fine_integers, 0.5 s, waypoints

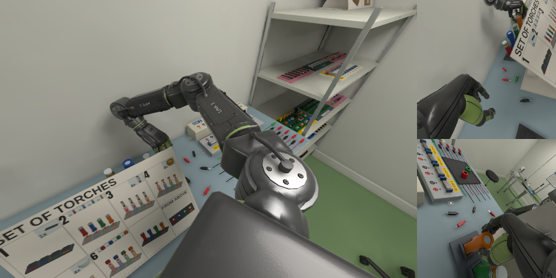R 459 -345 124, -1 -1 -100, -99 -16 1, 29, tips 14 26 124, 24 70 125, 6 69 125, -10 43 56, -22 42 51. L 557 195 232, 0 0 -100, -50 87 0, 13, tips 15 -27 124, 15 -66 125, 7 -44 74, -10 -40 66, -21 -39 60. Base. Head -59 44. Camera 67 -71 616, 37 -62 -70, -86 -51 0
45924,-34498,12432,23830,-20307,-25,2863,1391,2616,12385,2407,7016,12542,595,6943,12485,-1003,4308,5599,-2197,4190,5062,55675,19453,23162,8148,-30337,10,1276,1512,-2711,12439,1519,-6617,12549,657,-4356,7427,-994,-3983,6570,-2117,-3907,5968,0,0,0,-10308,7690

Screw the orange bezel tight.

45879,-34464,12417,23790,-20345,-44,4139,1394,1856,12390,2381,7709,12550,619,7638,12505,-1012,4220,5746,-2179,4090,5259,55667,19457,23165,8145,-30332,24,1248,1555,-2727,12438,1469,-6574,12534,653,-4370,7435,-998,-3991,6567,-2091,-3898,5973,2,-2,2,-10290,7689
